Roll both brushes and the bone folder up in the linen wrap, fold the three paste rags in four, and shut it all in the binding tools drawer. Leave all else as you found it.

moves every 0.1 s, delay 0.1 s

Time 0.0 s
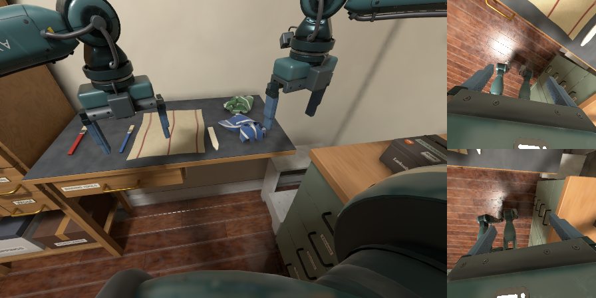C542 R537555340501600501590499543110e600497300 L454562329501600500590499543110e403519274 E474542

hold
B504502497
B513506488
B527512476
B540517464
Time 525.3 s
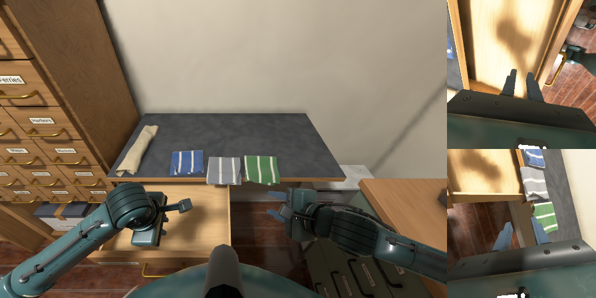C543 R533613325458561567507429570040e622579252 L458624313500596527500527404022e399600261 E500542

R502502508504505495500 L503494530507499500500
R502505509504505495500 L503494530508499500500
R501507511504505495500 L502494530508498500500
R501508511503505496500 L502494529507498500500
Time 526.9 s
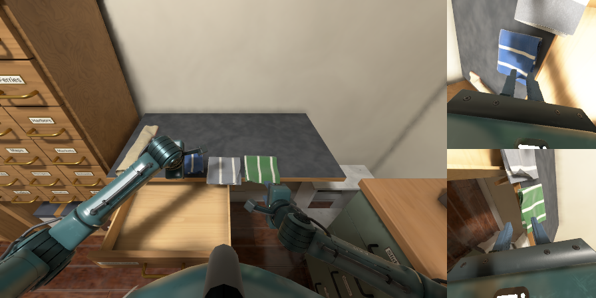C543 R535623343496551586504414551040e602599258 L463618365496582557506558418022e413595284 E500542

R501507510503505496500 L503500531504500500500
R501505506 L502500520
R500501502501501499500 L501500507501500500500
hold
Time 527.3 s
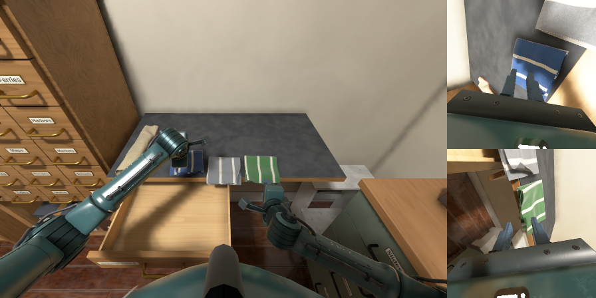C543 R536626347505548588503412548040e597602259 L464618377495579561506561421022e418593289 E500542

hold
hold
hold
L499500500
hold
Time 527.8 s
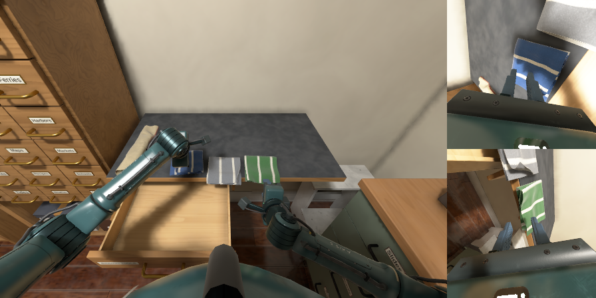C543 R536626347505547588502412547040e597602260 L464618377495579561507562422022e418593289 E500542

L499500500
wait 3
L501503501
L501507503
L502509504
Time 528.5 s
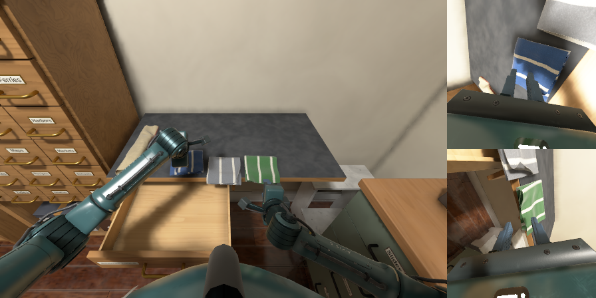C543 R536626347505547588502412547040e597602259 L464618377495579561507562422022e418593289 E500542

L502508504
L501508502
L500507501
L500507500
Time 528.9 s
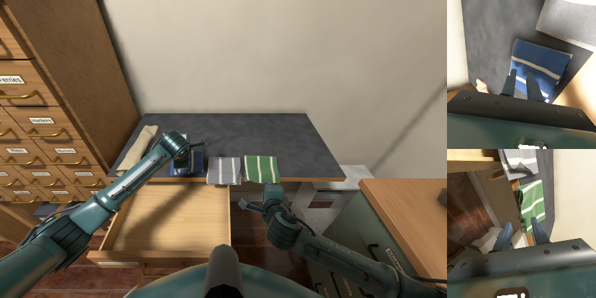C543 R536626347505547588502412547040e597602259 L464622379495579561507562422022e419594289 E500542

L500506500
L500504499
hold
L500500500
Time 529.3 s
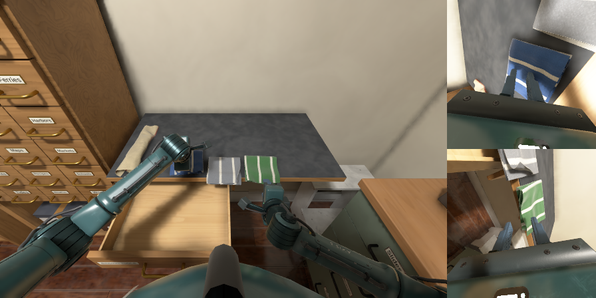C543 R536626347505547588502412547040e597602259 L464624379495579561507562422022e419594288 E500542

hold
hold
L500502500
L500504500
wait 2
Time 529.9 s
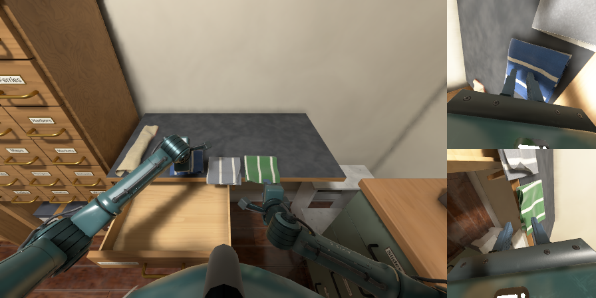C543 R536626347505547588502412547040e597602260 L464625379495579561507562422022e420595288 E500542

hold
L500502500
L500503500
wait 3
L500503498
L501503495
L501502493
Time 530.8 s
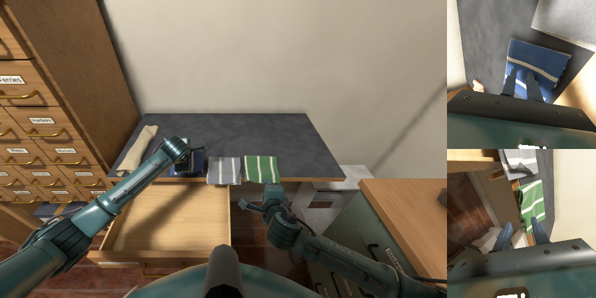C543 R536626347505547588502412547040e597602260 L464625379495579562507562422021e419595288 E500542

L501502492
L500503492
L500503493
L500502493
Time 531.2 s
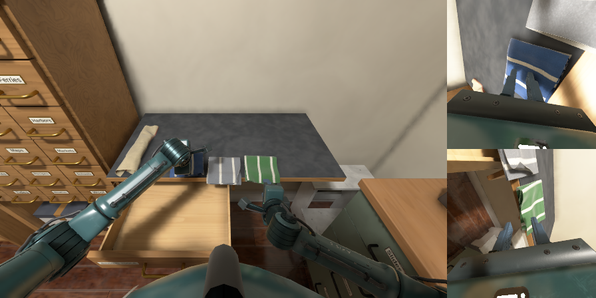C543 R536626347505547588503412547040e597602260 L465625376495578562507562422021e418596286 E500542

L500502493
hold
hold
hold
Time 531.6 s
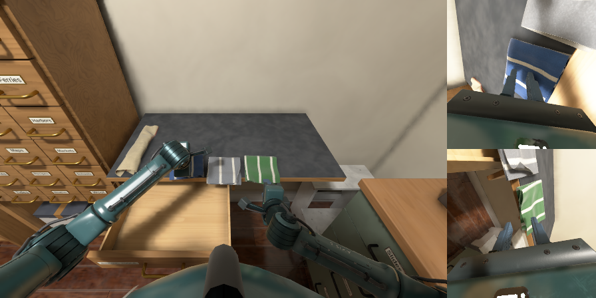C543 R536626347505547588502412547040e597602260 L465625374495578562507562422021e418596285 E500542

L500502497
L500502494
L500503493
L500503494
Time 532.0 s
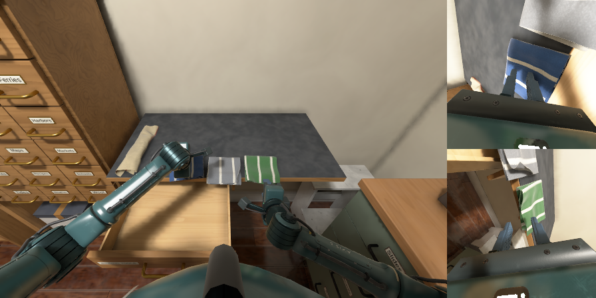C543 R536626347505547588502412547040e597602260 L465625372495578562507562422021e417597284 E500542

L500502494
L500502493
L500502493
L500502493
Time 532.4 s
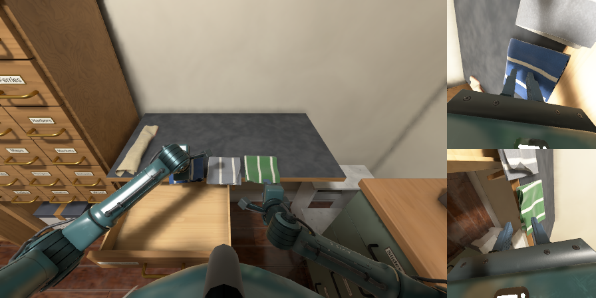C543 R536626347505547588502412547040e597602260 L465625370495578562507562422021e416597283 E500542

L500503493
L500503494
hold
L500502498
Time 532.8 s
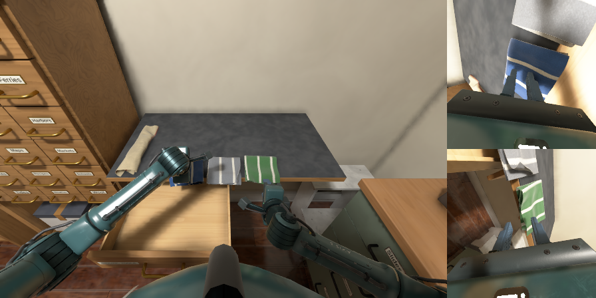C543 R536626347505547588502412547040e597602260 L465625368495578562507562422021e416598282 E500542

hold
hold
hold
hold
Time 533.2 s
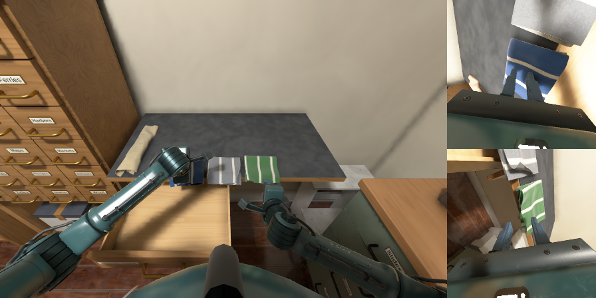C543 R536626347505547588502412547040e597602260 L465625367495579562507562422021e416598282 E500542

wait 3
R500502503 L500496499500500500519
R500503506 L500490498
R499504508 L500486497
R499504508 L500485496
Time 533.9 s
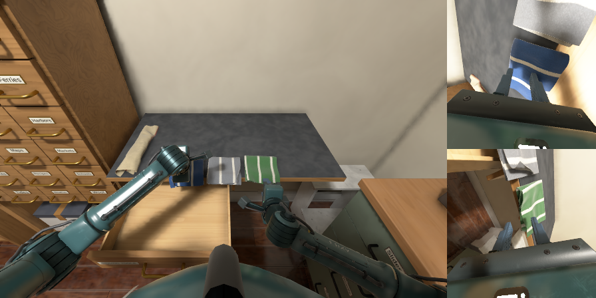C543 R536627348505547588503412547040e597602260 L465623367495579562507562422040e415598282 E500542

R499504508 L500489492503500500500
R500504508 L501495486506500501500
R500503507 L502499482508500501500
R500503507 L501499482509500501500
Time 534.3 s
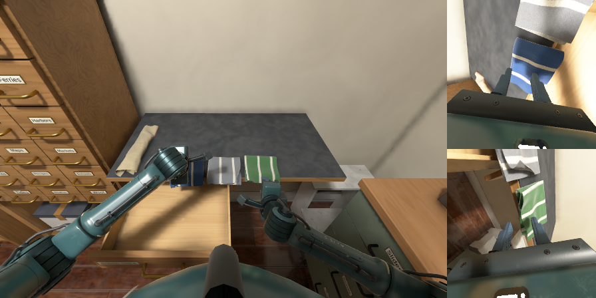C543 R536629352505547588503412547040e595602262 L466619362495575566506566425040e414598280 E500542

R500502507 L501499482509500500500
R500502506 L501499481508500500500
R500502506 L502499481508500501500
R500502506 L502499483508500501500
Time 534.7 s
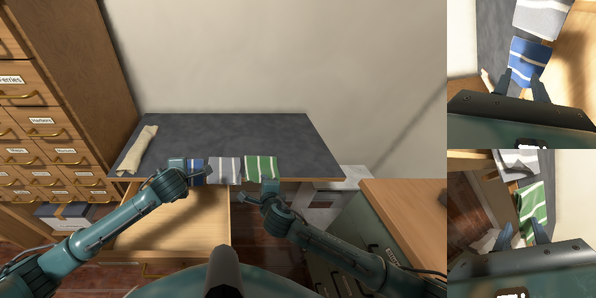C543 R536629355505547588503412547040e595602263 L466618355494566575506575434040e410601273 E500542

R500501506 L501504487508500501500
R500500506 L500508491508500501500
R501498505 L501511492508500501500
R501495503 L501511493508500500500
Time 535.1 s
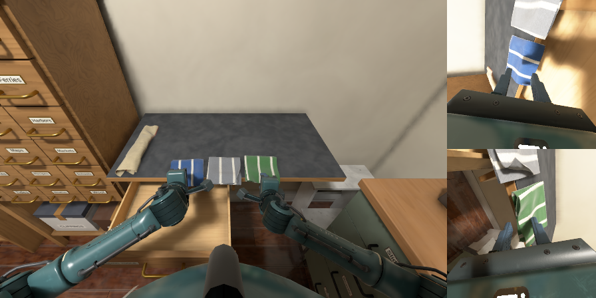C543 R536630357505547588503412547040e594602264 L467620349493557582504582444040e407603266 E500542

R500494501 L501511493508500500500
R500494501 L501510493507500501500
L501507495504500501500
L500503498502500500500
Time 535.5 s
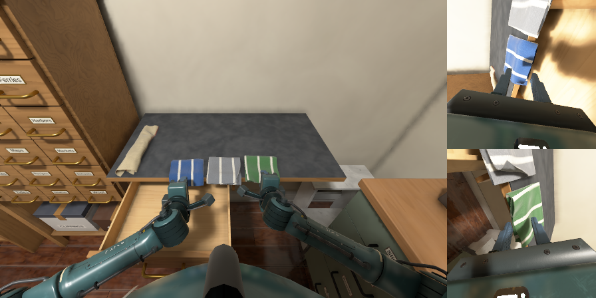C543 R536627358505547588503412547040e594602265 L467625347493548588504588452040e406605260 E500542

hold
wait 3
L500499501
hold
L500500501
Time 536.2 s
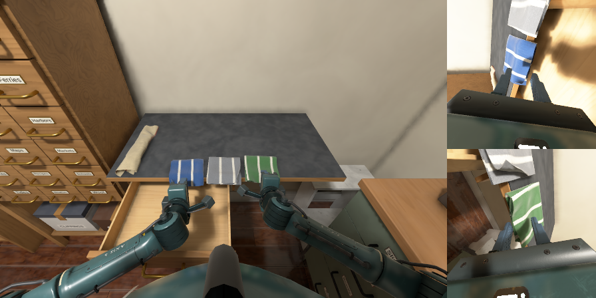C543 R536627358505547588503412547040e594602265 L467625346493547588504588453040e406605260 E500542

hold
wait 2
R500500500500500500495
hold
hold
